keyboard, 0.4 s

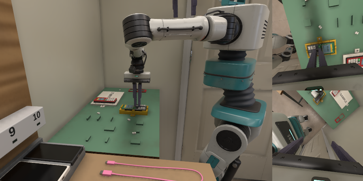R 264 -116 1026, 10 99 6, -47 -1 88, 128. L 6 338 844, 0 100 0, -99 0 14, 9. Base. Camera 388, 0 30 95, 100 0 0

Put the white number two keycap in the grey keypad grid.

L> d1 f1 w2 x1
